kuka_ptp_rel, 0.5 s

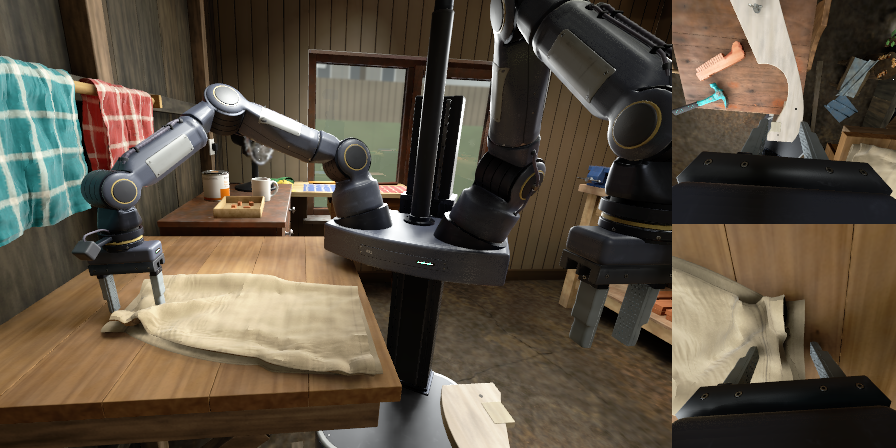R joints 38 56 27 66 -44 63 -33, 551 -418 821, -2 5 -100, 53 -85 -5, 74. L joints -33 42 -62 98 21 54 1, 467 302 949, 0 0 -100, 52 -85 0, 44. Torso joints 526. Base. Camera 877 153 1156, -87 -40 -28, -43 90 4

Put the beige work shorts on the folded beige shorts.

R: PTP_REL {A1 0.06, A2 1.02, A3 -0.44, A4 -0.12, A5 -0.30, A6 -0.98, A7 0.09}
L: PTP_REL {A1 0.01, A2 0.04, A3 0.02, A4 -0.05, A5 0.01, A6 0.03, A7 0.03}
